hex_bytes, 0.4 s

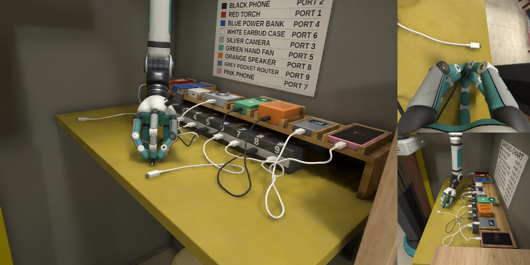R -95 283 617, 4 76 -64, -96 20 17, 15, tips 0 -16 147, 16 -5 147, 10 14 147, -4 12 144, -11 -7 144. Base. Camera 300, 2 34 94, 100 -5 0

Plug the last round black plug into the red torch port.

7F380A804800800800FFF8008337D67B981C7CF7D37C27D083C7AA7C784C8167D7800800800
